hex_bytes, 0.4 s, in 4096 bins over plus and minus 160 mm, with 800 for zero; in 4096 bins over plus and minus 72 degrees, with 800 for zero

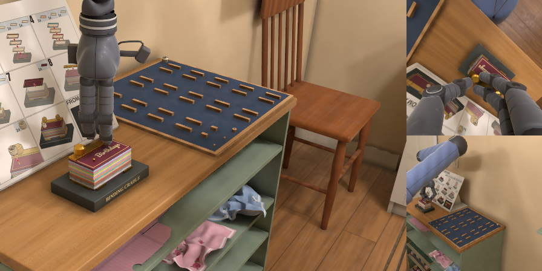R -152 453 869, 0 100 -1, 7 -1 -100, 6, tips 0 -15 176, 15 19 179, -15 8 175. Camera 1346, 3 46 89, 100 -7 0

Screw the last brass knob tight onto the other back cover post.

8017FD7F27FE801812E6580079E81080087081080084C7FF
